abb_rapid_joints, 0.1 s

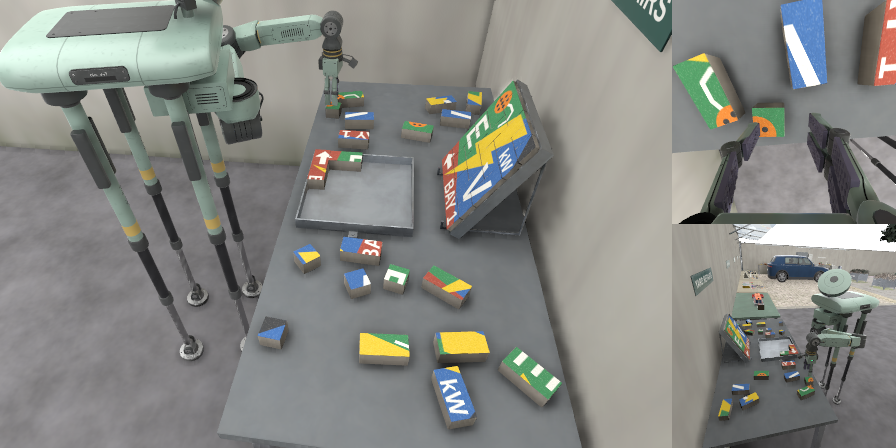R joints -103 102 75 114 72 98 6, 535 291 93, 0 -1 -100, -34 -94 1, 61. Torso joints 571. Base. Camera 373 -1123 858, 8 70 -71, 99 -13 -2
MoveAbsJ [-102.6,102.5,74.9,114.0,71.9,98.3,5.6], vmax, fine, tool0;
g_MoveTo 60.8;
Set_torso [571.0];
Set_base [0.0,0.0,0.0];

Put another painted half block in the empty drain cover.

MoveAbsJ [-102.9,102.1,75.6,111.9,73.4,98.5,8.5], vmax, fine, tool0;
